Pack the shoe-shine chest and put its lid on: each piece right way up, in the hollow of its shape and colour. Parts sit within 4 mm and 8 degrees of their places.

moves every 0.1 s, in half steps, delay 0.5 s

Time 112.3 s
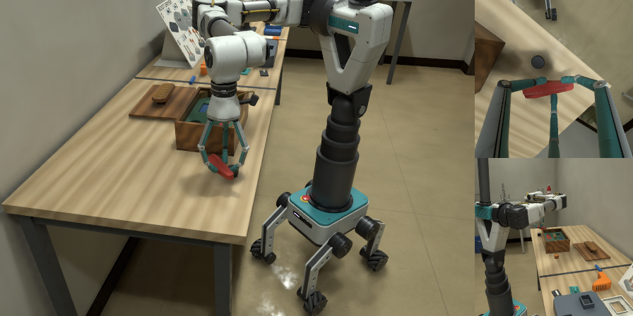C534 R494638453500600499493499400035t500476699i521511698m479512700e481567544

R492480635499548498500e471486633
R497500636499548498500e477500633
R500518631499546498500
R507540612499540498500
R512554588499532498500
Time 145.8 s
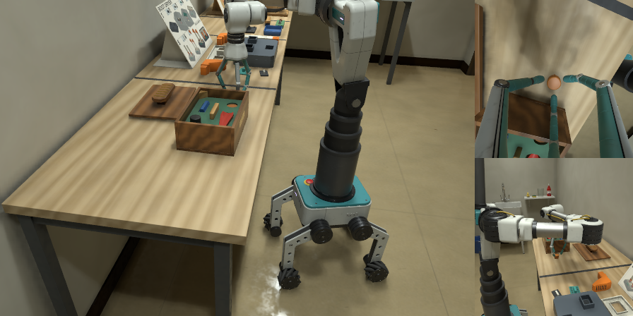C534 R500649577500600500594500465047t500470699i526515699m474515699e501577669

hold
Rt500505500i496497500m505497500
Rt500511500i491495500m510494500
Rt500511500i490494500m510494500
Rt500504499i495497499m505497499
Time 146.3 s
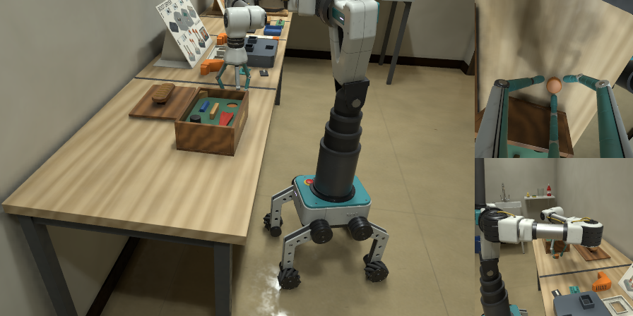C534 R500652577500600500594500465047t500470699i526515699m474515699e501579669

Rt500507498i491495497m509494497
Rt500511496i485491494m515491494
Ri485492495
hold
hold
hold
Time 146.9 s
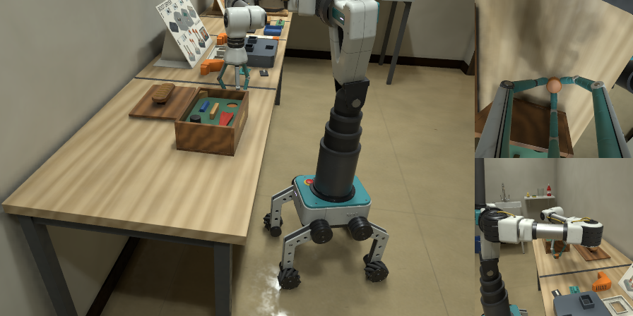C534 R500652577500600500594500465030t500479699i519511699m482511700e501579669

Ri486491495
hold
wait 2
R501488496
R500468492
R496440485
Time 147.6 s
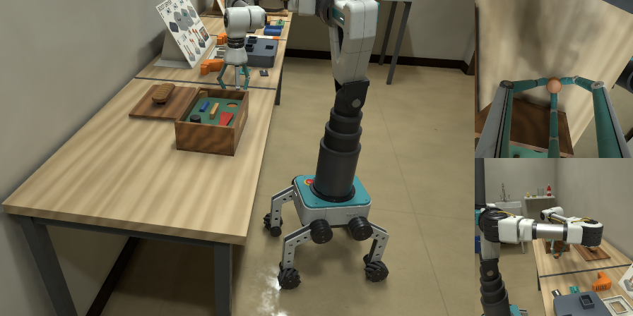C534 R500652577500600500594500465027t500480699i518510699m483510699e501579669

R491412476
R486390465
R485380452
R486388435e482430436
R488410420
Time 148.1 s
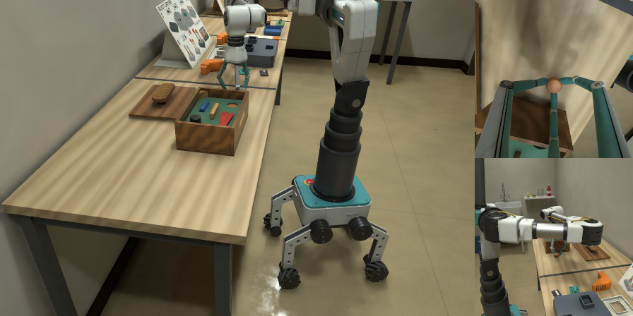C534 R500649577500600500594500465027t500480699i518510699m483510699e500578669

R492446405500498500500
R495488393
R500522396
R506542405
R512546430
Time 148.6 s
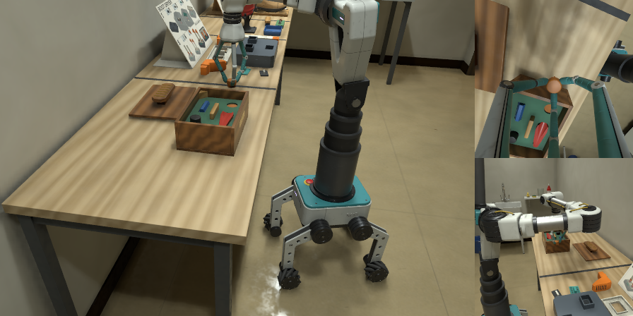C534 R497628568500600500594500465027t500480699i518510699m483510699e497566661

R515544458
R514534482
hold
hold
hold
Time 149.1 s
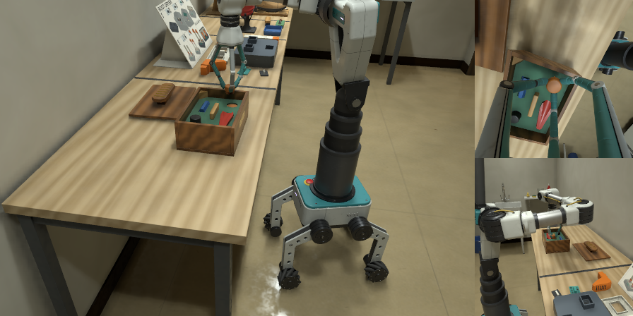C534 R496628548500600500594500466027t500480699i518510699m483510699e493563640

hold
hold
R504502499
R506504498
R506508498
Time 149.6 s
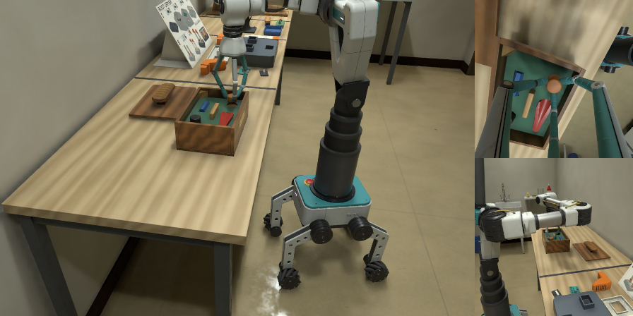C534 R498633544500600500594500466027t500480699i518510699m483510699e492567636

R504510499
R502512499
R502514499
hold
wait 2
Ri487491495m513491495
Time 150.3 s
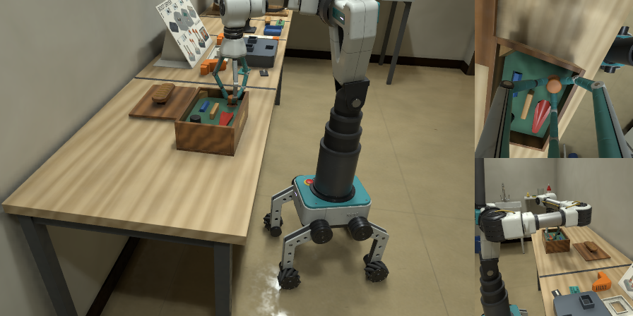C534 R498635544500600500594500466027t500480699i518510699m483510699e492568636

Rt500505499i494496498m506496498
Rt500499500i500501500m500501500
Ri501501500m499501500
Rt500498500i501501500m499501500
Rt500498500i502501500m498501500
R501500498t500498500m498501500
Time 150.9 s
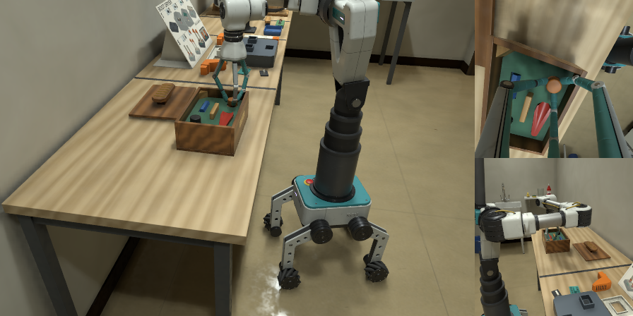C534 R498637544500600500594500466027t500480699i518510699m483510699e492569636

Rm497501500
Rt500498500i501501500
Ri501501500
R504498499
hold
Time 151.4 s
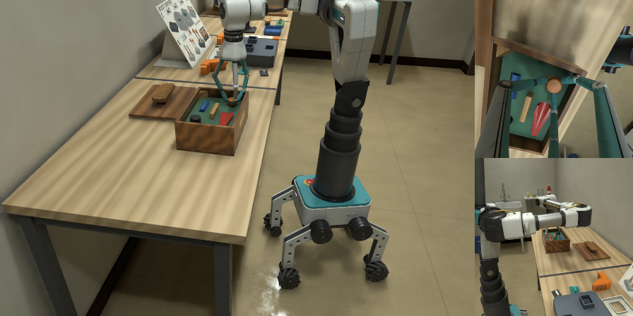C534 R498637544500600500594500466033t500477699i520512699m481512699e492569636

Ri501500500
hold
Rt500499500
R501494498t500496500i503502500m496502500e501492502
R501484498t500490500i508505500m491505500
R498470501t500486500i512507500m487508500
R481454507500498500500t500484500i515508500m485509500
R459442518500496500500t500483500i515509500m485509500
R430444532502492499500i511506500
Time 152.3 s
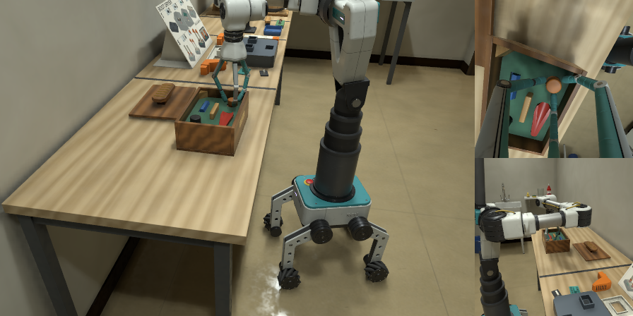C534 R498637544500600500594500466038t500475699i523513699m478513699e492569636

R407452547502488499500
R390470558500486500500
R383488564500484500500
R380504569501484502500e506510544
R382516569501484502500e506510538
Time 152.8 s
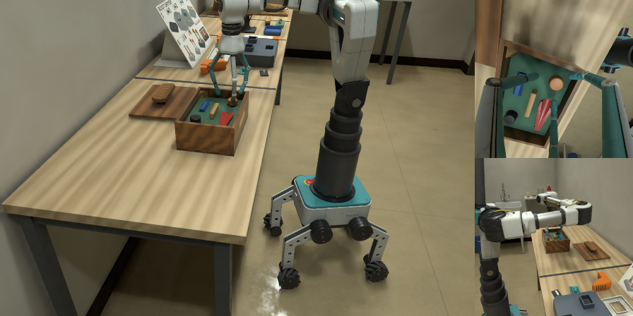C534 R495631546500600500594500466079t500454699i540523699m460523700e493565637

R382524569501484502500
R384530568501486502500
R388534567501488502500
R393538563501490502500
R406538556
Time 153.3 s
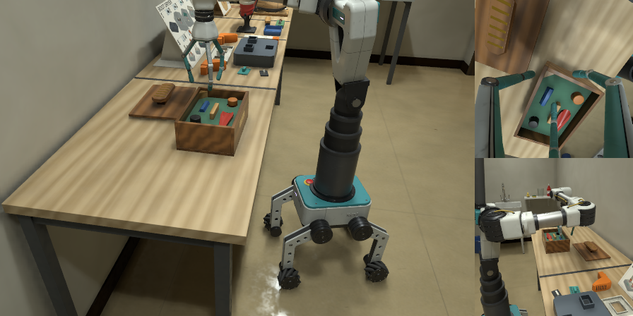C534 R473625557501600500597499476091t500448699i545526699m455526699e494565646

R419538546
R443536533
R462530521
R482518509
hold
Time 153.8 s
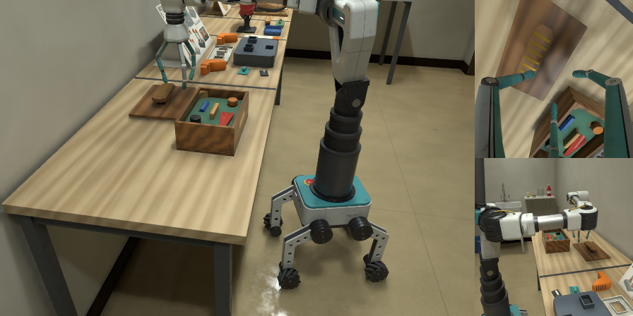C534 R449632571501600500599499486091t500448699i545526699m455526699e495568651

hold
hold
R504500499
R504512499
R504526499
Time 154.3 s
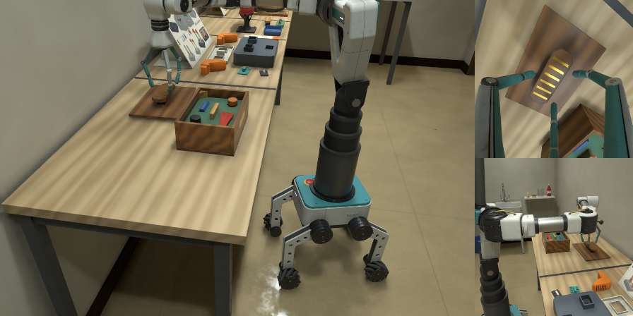C534 R436639578501600500599499487091t500448699i545526699m455526699e494572650

R504534499e501514502
R502534499
R502526499
R502520499
R501512498
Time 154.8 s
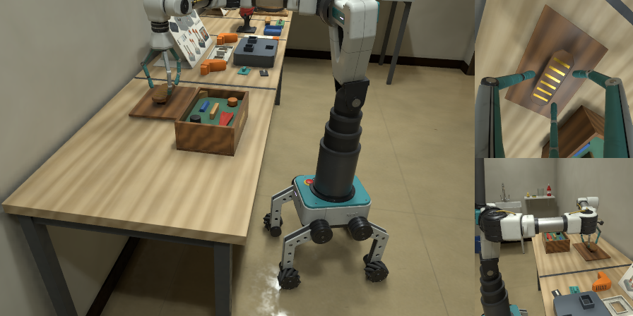C534 R436641578500600500599500487091t500448699i545526699m455526699e494573650

hold
hold
hold
Rt500512500i490494500m510494500
Rt500518500
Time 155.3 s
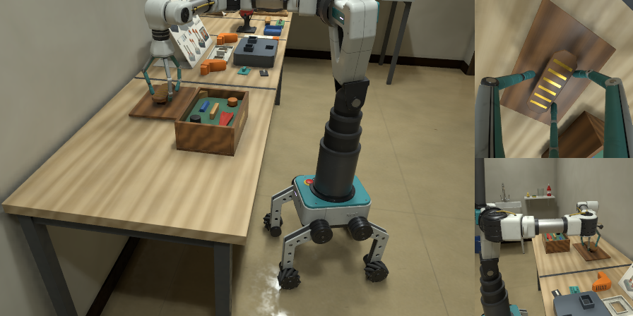C534 R436647579500600500599500487091t500448699i545526699m455526699e494575650

Rt500518500
Ri496498500
Rt500514500i495497500m503498500
Rt500517499i494495500m504496500
Rt500518499i494493500m504494500
Rt500521496i494490499m505491499
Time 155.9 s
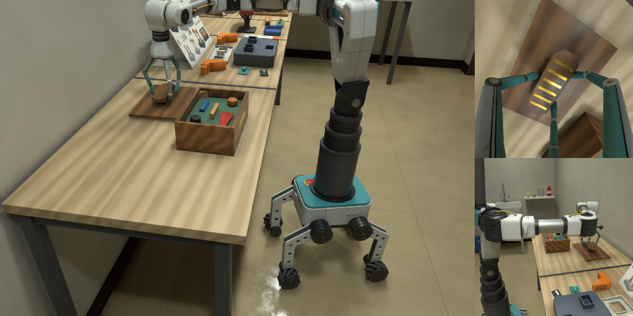C534 R436648578500600500599500487073t500459699i538522699m462522699e494576650

R504496499t500521495i495486499m506488499
Rt500520495i495483498m506485498
hold
hold
hold
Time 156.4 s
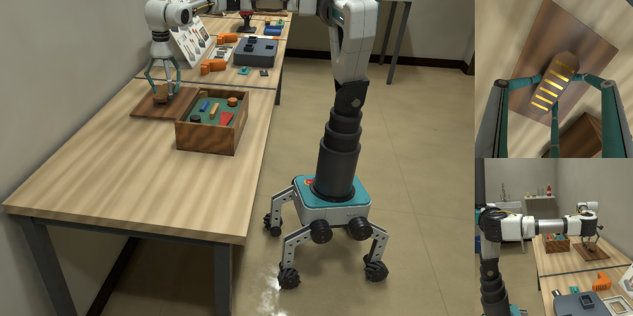C534 R436648578500600500599500487065t500467701i534524700m465523700e494576650

hold
hold
R502494499
R502492499
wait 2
Rt500503498i500497499m500497499
Rt500505496i500496498m500495499
Rt500507496i500494498m500492499
R503490497t500512495i499492498m500490499
R504476493t500516497i499490499m501489499
R504456484t500519497i499489500m502489499
R507426473
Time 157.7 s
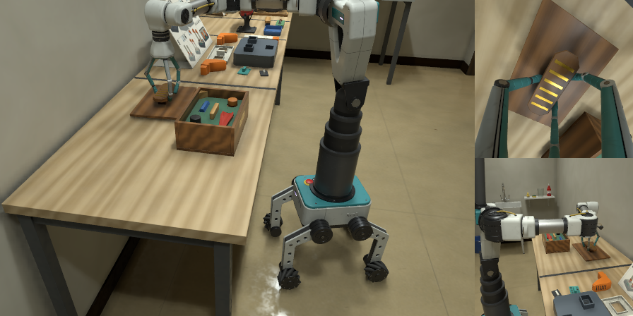C534 R436648579500600500599500487065t500466701i535522700m465522700e494576650

R512398461
R521382450e493442460
R529378442e496438455
R541386432500502500500e497440453
R554396425e499448451
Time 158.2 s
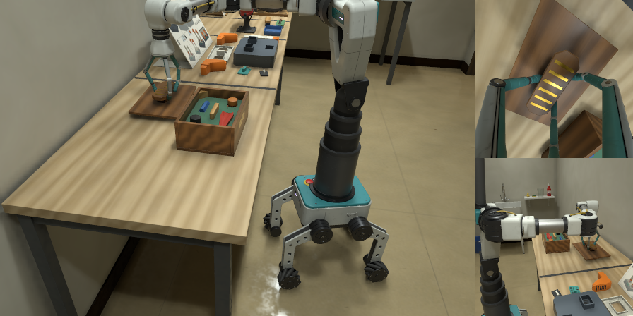C534 R436645578500600500599500487065t500465698i535522699m464521699e494575650

R572414415500504500500e498460449
R583436410e502464454
R594460407
R601478407500502500500
R603496409
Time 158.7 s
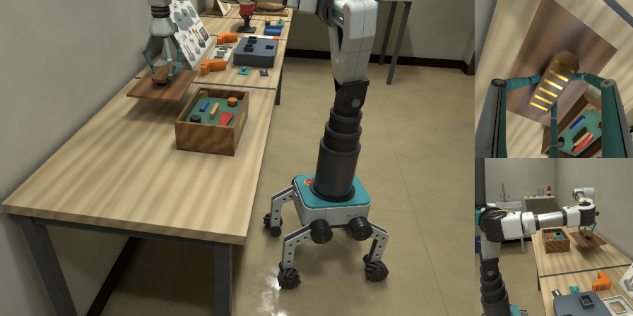C534 R440624568500600500599500487065t500466699i535522700m464521699e493564643

R604506411500504500500
R604514412
R601518417
R591520426500502500500e502504448
R578522437e502506456
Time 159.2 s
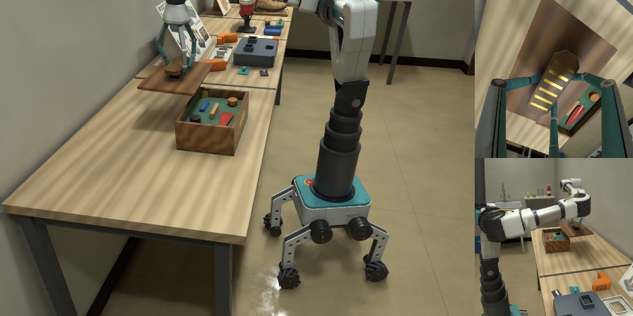C534 R457612550500600500599500485065t500466699i535522700m464521699e493556633

R558524455e501508468
R539524470e500514477
R520516484e499512490
R510506493e499508496
Re500502500
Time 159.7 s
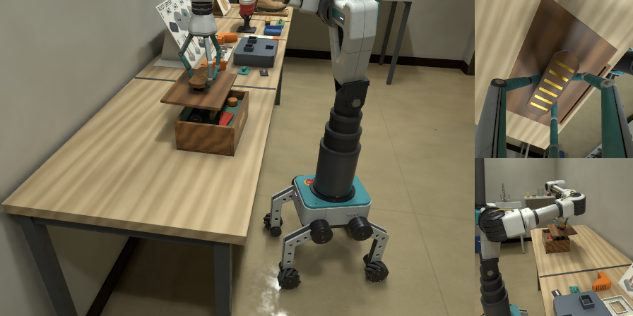C534 R477615533500600500599500483065t500466699i535522700m464521699e493557622

hold
hold
hold
hold
hold
